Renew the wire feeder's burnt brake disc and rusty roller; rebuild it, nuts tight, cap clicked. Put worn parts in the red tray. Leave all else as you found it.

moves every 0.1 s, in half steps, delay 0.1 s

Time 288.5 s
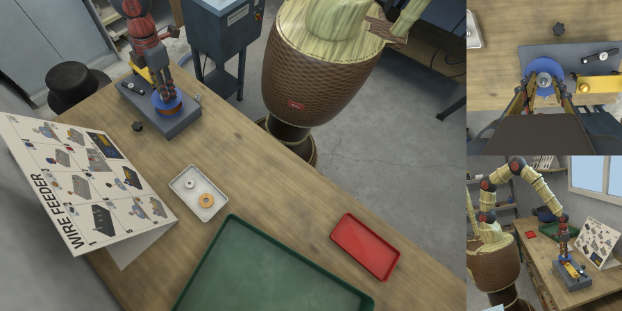C564 R450636373500600499428500570035e511483393

hold
hold
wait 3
R502478500
R502456500
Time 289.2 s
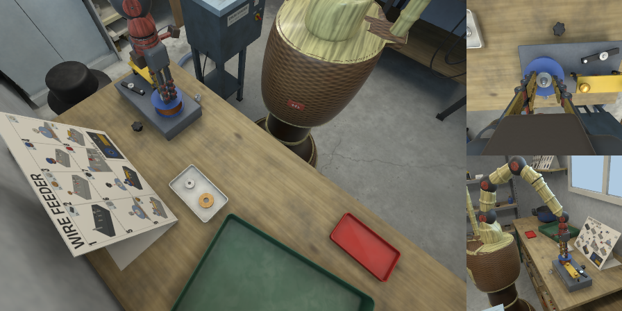C564 R450636373500600499428500570035e511483393

R502430500
R501422494
R491438473
R482470448
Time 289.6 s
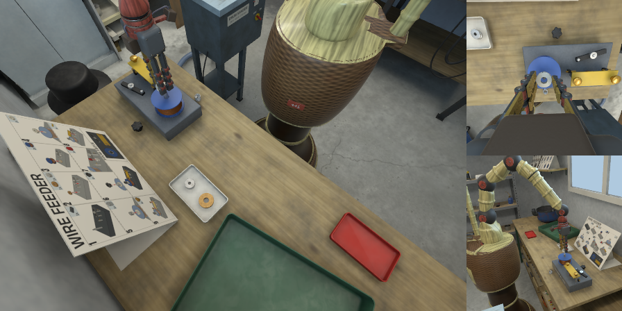C564 R449623372499600499428500570035e517477395

R471516422
R466552408
R468584410500500500500
R471598418
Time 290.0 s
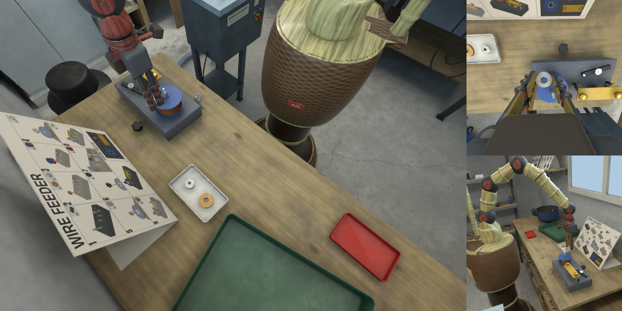C564 R443628356501600501428500570035e512482387

R479612435
R485618452
R491610473
R496594485
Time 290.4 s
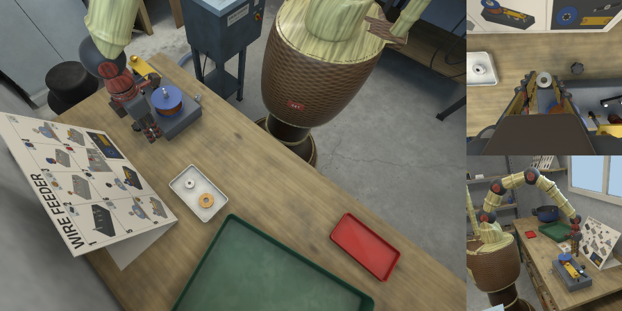C564 R438651343501600501428500570035e500500376

R500566496
R504540500
R502514502
R504504502
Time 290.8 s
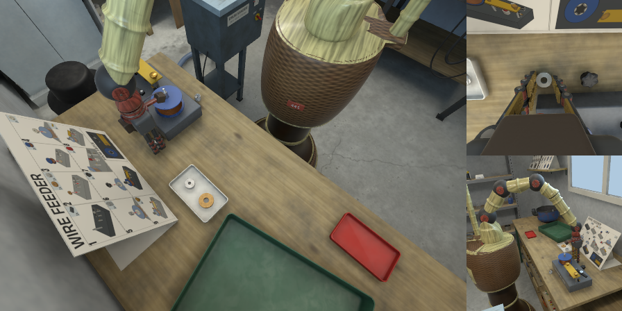C564 R438664342500600500428500570035e495510372

R502498502
hold
hold
R502498500500500500513
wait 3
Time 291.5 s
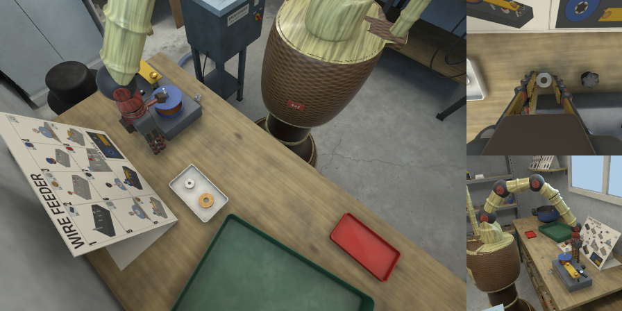C564 R438664342500600500428500570035e495511372

hold
hold
hold
hold
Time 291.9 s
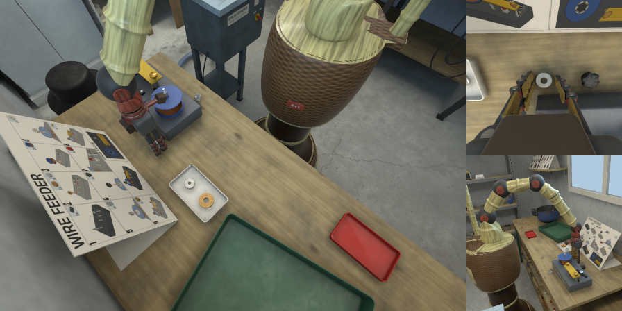C564 R438664342500600500428500570048e495511372

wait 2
R502474502
R502448502500500500540
R503410508500500502540
R512386519500500500540
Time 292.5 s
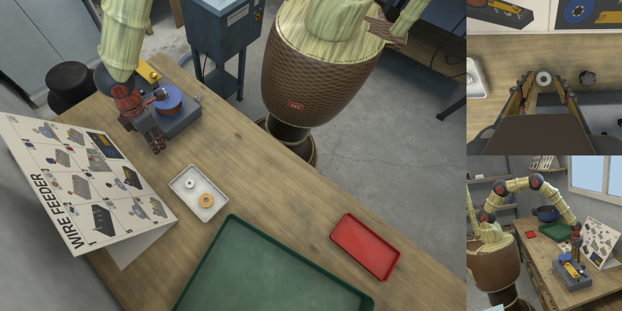C564 R438660342500600500428500570048e496508373

R516370538500500500540
R524372557500500498540
R533384580500500498540
R539402595502500498540
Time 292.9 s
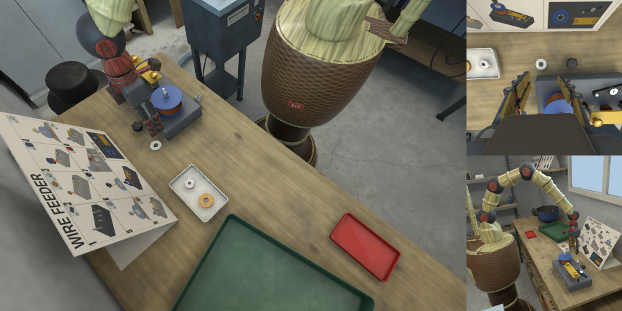C564 R441636349499600499428500570068e506490381

R541434601502500498534
R539468595
R528506570
R516526538
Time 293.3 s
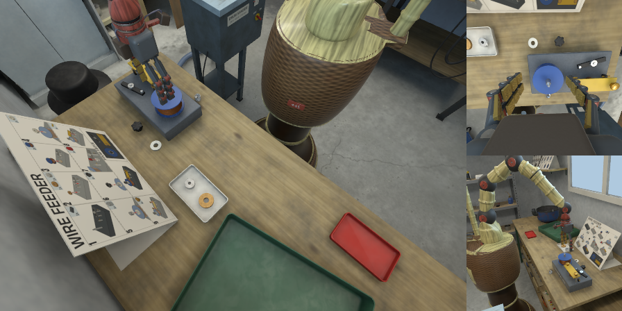C564 R448622368499600499428500570103e517477393

R508526515
hold
hold
R504494502
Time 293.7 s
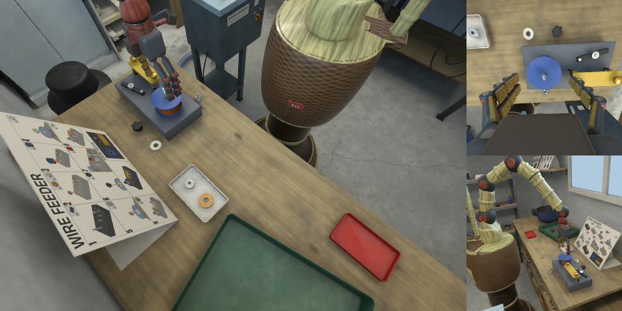C564 R450627372500600500428500570110e515478394

hold
R502506502
R502522500
R504540500
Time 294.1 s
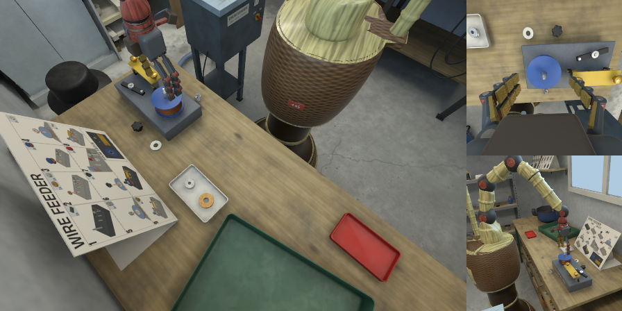C564 R450627373500600500428500570110e515478395

R502554500
R502556502
R504546502
R504526500500500502478
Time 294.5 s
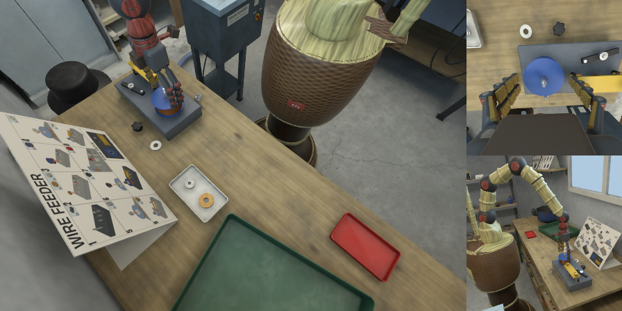C564 R450637373501600500428500570110e510484393

R504508500
R502498500
hold
hold
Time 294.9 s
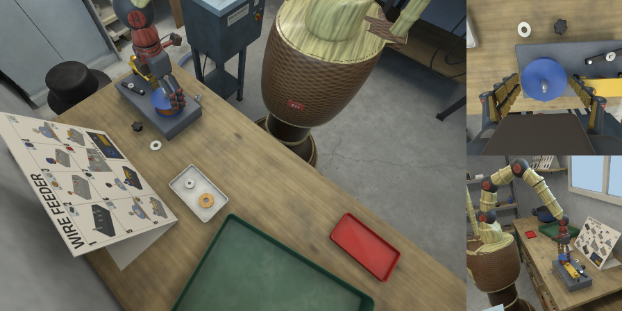C564 R450641373500600500428500570110e508486392

hold
hold
hold
hold
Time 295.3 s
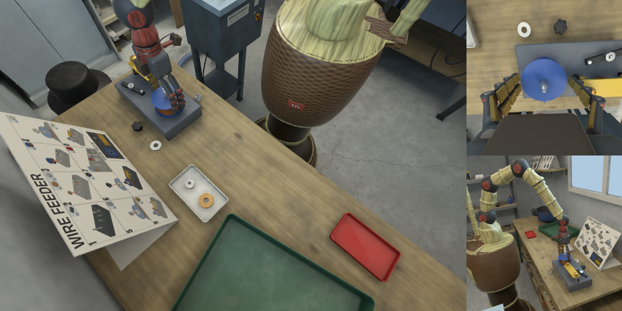C564 R450641373500600500428500570106e508487392

hold
hold
hold
hold
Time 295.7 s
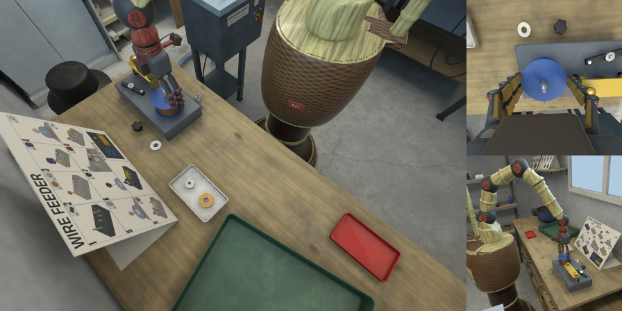C564 R450641373500600500428500570098e508487392

hold
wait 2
R502480500
R502458500
R502428500
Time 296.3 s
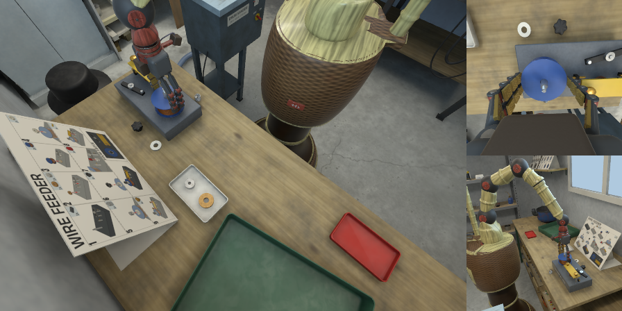C564 R450641373500600500428500570098e508486392

R504404502
R504398502
R504404498
R520424484
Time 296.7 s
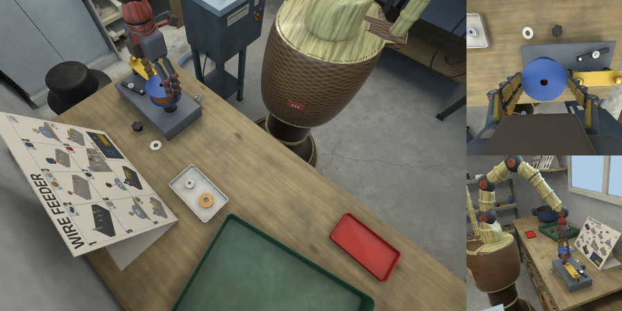C564 R450625373499600500428500570098e517477395

R538442464
R565470439
R584494419
R592528414
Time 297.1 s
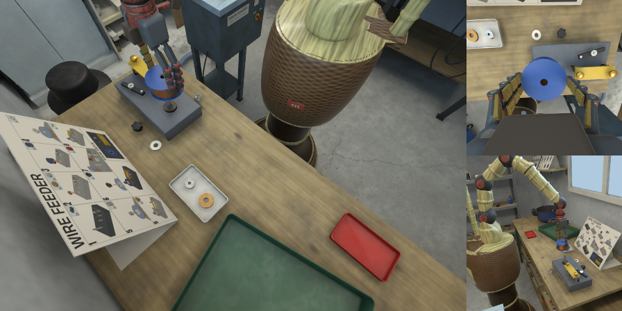C564 R457614366499600500428499570098e526471394

R588552420
R576580432
R561598445
R545614461
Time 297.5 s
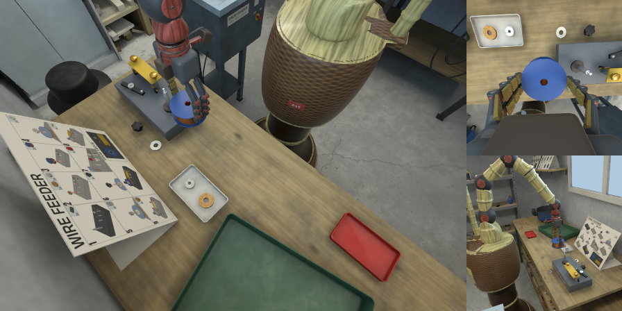C564 R474625350499600501428499570098e529473384

R529618473
R518608486496500500500
R511590493
R506560501
